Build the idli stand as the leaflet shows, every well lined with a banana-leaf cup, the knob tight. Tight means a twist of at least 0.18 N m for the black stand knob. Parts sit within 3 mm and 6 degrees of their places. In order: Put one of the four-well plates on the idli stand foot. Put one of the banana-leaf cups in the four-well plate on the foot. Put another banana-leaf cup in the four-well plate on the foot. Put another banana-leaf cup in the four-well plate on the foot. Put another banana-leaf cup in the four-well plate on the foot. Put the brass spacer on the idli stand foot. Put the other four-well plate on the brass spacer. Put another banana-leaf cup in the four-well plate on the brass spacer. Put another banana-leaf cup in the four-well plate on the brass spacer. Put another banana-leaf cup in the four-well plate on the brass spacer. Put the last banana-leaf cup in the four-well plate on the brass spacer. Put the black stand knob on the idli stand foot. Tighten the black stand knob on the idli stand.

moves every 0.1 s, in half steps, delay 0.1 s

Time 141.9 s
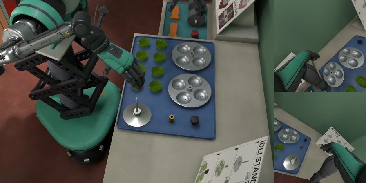C553 R487691411500600500595500468096t515488623i521606624m504606625r487607622l472604602e385673408 L545698498500600501405500531096t515512623i521394624m504394625r487393622l472396602e510684583

hold
R491500490500504500500
R478500474500510500500
R470498464500512500500
R466498462500512500500
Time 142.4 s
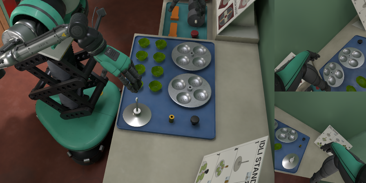C553 R483691407500600500593500463096t515488623i521606624m504606625r487607622l472604602e384679406 L545698498500600501405500531096t515512623i521394624m504394625r487393622l472396602e510684583

R475500472499510502500
hold
hold
R500498500500500500500 L499498502
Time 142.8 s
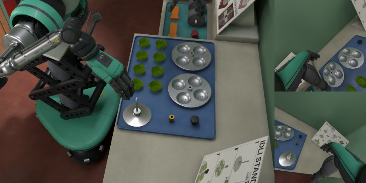C553 R480691403500600500591500459096t515488623i521606624m504606625r487607622l472604602e384683405 L545698498500600501405500531096t515512623i521394624m504394625r487393622l472396602e510684583

hold
B500499499
B500491494
B500479487
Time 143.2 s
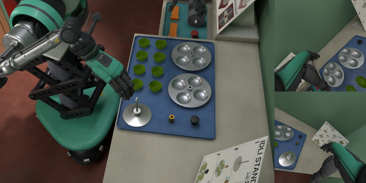C553 R480691403500600500591500458096t515488623i521606624m504606625r487607622l472604602e384684405 L545698498500600500405500531096t515512623i521394624m504394625r487393622l472396602e510684583

B499467479
B499459473
B499454471
B499455471
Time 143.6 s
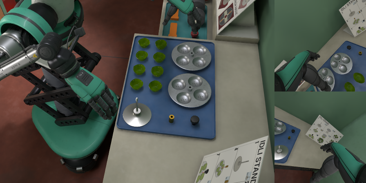C553 R463691380500600500587500451096t515488623i521606624m504606625r487607622l472604602e367683390 L535698469500600501408500539096t515512623i521394624m504394625r487393622l472396602e508684557

B499461475
B500472481
B500485490
hold
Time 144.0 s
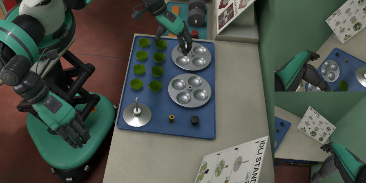C553 R449692364500600501585500447096t515488623i521606624m504606625r487607622l472604602e355684381 L527698450501600501410500544096t515512623i521394624m504394625r487393622l472396602e505684540

hold
hold
hold
hold
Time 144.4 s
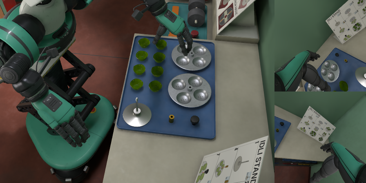C553 R450691365500600500585500447096t515488623i521606624m504606625r487607622l472604602e355683381 L527698451500600500410500544096t515512623i521394624m504394625r487393622l472396602e505684540

hold
hold
hold
hold
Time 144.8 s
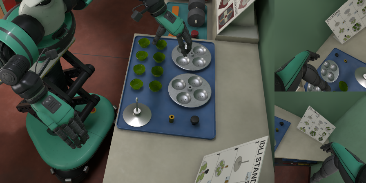C553 R450691365500600500585500447096t515488623i521606624m504606625r487607622l472604602e355683380 L527698451500600501410500544096t515512623i521394624m504394625r487393622l472396602e505684539

Li501500500r500511501l500502501
Li502500500m501500500r500542494l502524507
Li502500500m502500500r502563467l506554496
Lr503549448l507560468
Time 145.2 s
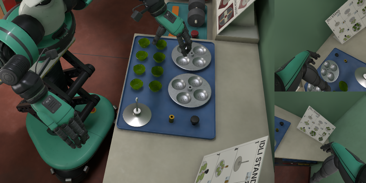C553 R450691365500600500585500447096t515488623i521606624m504606625r487607622l472604602e355683381 L527698451500600501410500544096t515512623i522395624m505394625r487425619l473412608e505684540

Ll505537455
Lr501503481l501510466
Ll500500486
Li501502501r500500495l500499494
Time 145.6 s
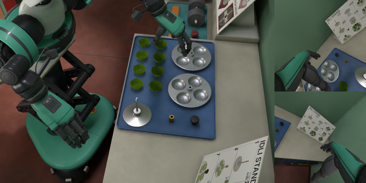C553 R450691365500600500585500447096t515488623i521606624m504606625r487607622l472604602e355683381 L527698451500600501410500544096t515512623i523394624m506394625r490460571l479462564e505684540

L514500504500504500500t500494501i500509501m500506500
L536500508500508500500t500489501i500514501m500512500
L561500515500514500500t500488501i500512500m500512500
L580504520498518499500t500487500i500510500m500512500
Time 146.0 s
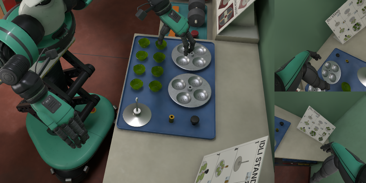C553 R450691365500600500585500447096t515488623i521606624m504606625r487607622l472604602e355683381 L535698452500600501413500549080t515502624i523408626m506405625r490460566l479461560e505685541

L586522523498520499500t500488500i500511500m500512500
L580546520498522499500t500487500i500511500m500512500
L561570515498524499500t500488500i500511500m500512500
L536590508498522499500t500489500i500510500m500512500e504544528
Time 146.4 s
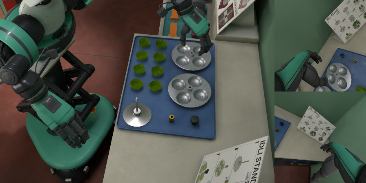C553 R450691365500600500585500447096t515488623i521606624m504606625r487607622l472604602e355684381 L551708457500600500422500563051t515486624i523422626m506420625r490460566l479461560e506692546

L516600504500522500500t500491500i500505500m500505500e501546529
L504602502500522500500t500498500i500504500m500505500e498548525
L500602500498520499500t500497500e497548523
L500604500498518499500i500503499e494548519
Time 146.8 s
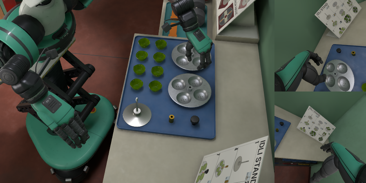C553 R450691365500600500585500447096t515488623i521606624m504606625r487607622l472604602e355684381 L553727457500600501432500574037t515480624i523428626m506427625r490460566l479461560e506700550

L500602500t500492499i500504499m500504499r500499498l500499498e494544515
L500592500497504501500t500499500i500499500m501500500r500499500l501500500
L500578500
L500558500500500500500r500500501l500500501
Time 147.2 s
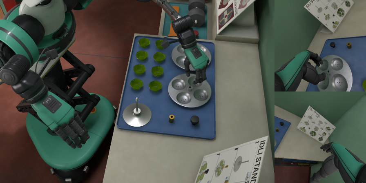C553 R450691365500600500585500447096t515488623i521606624m504606625r487607622l472604602e355684381 L553749457499600500438500578030t515475624i523430625m506430625r490460566l479461559e505709553

L500534500t500502500
L498514499
hold
hold
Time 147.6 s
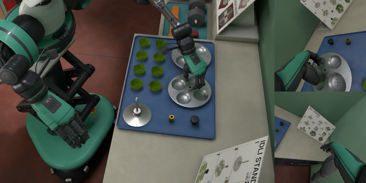C553 R450691365500600500585500447096t515488623i521606624m504606625r487607622l472604602e355684381 L553755457500600500438500578034t515478624i523429625m507429625r490460566l479461560e504713553

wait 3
L500498500
hold
L500498500
hold
hold
L497514501
L497528501t500497500i500503500m500503500
L497532501t500492500i500508500m500509500
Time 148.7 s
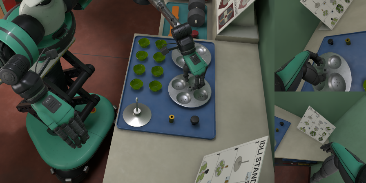C553 R450691365500600500585500447096t515488623i521606624m504606625r487607622l472604602e355683381 L553756457500600500438500578034t515478624i523429625m507429625r490460566l479461560e504713553

L500524500t500493500m500506500
L500516500t500494499i500503499m499503499r500500499l500500499
Lt500499500i500502500m500502500r499500500l501500500
Lt500497500i500504500m500505500
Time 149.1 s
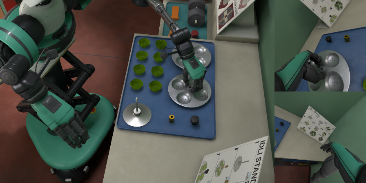C553 R450691365500600500585500447096t515488623i521606624m504606625r487607622l472604602e355684381 L553762457500600500438500578020t515471624i523436625m507435625r490460566l479461559e503716554

L499500502i500503500
Lt500496500i500504500m500501500
Lt500494498i500503499m500502498r500500499l500500499
L500498500t501487496i499506498m499506497r500500497l500500497
L500486500t502482494i498508497m499509496
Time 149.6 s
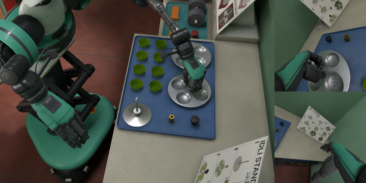C553 R450691365500600500585500447096t515488623i521606624m504606625r487607622l472604602e355684381 L553762457500600500438500578015t515469624i524439626m507438625r490460566l479461559e503716554

L500468500t502486495i499507497m499507497r500500497l501500497
L500448500t501485495i499508497m500508497r500500497
L498434499t501485495l501499498e506470500
L496420498500504500500t501483494i498509497m500509496r500500497l500500498e507464499
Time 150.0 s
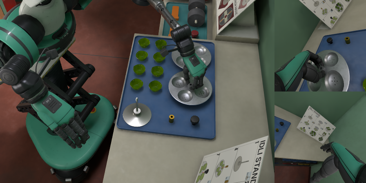C553 R450691365500600500585500447096t515488623i521606624m504606625r487607622l472604602e355684381 L553756457500600500438500578013t515467623i524439625m506439625r490460562l479461556e504714554

L491414496500510500500l500500498e506466496
L477418488500516500500r500499497l500500498e506470492
L462428482500518500500l500499498e505474489
L444446472500520500500e504480486
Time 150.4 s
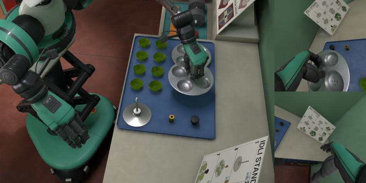C553 R450691365500600500585500447096t515488623i521606624m504606625r487607622l472604602e355684381 L550739456500600500443500582012t515467623i524439625m506439625r490460559l478460553e505706553

L433464463499520502500r500499498l500499499
L426484460499520502500
L424492460500518500500
L428498464500516500500r500498499l500499499
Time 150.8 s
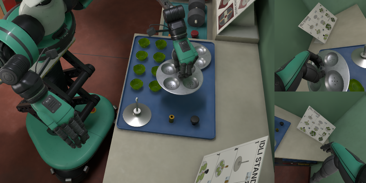C553 R450691365500600500585500447096t515488623i521606624m504606625r487607622l472604602e355684381 L535730447500600499457500591012t515467623i524439625m506439625r490458556l478459552e506704548

L438500468499516502500
L452500476499512502500
L466498482500508500500
L482498490
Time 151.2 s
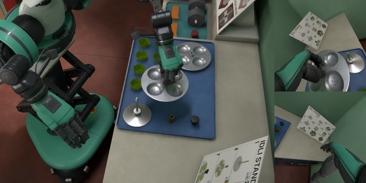C553 R450691365500600500585500447096t515488623i521606624m504606625r487607622l472604602e355684381 L523730441499600499466501594012t515467623i524439625m506439625r490457556l478458551e506705545

hold
L499500502
hold
L498498499
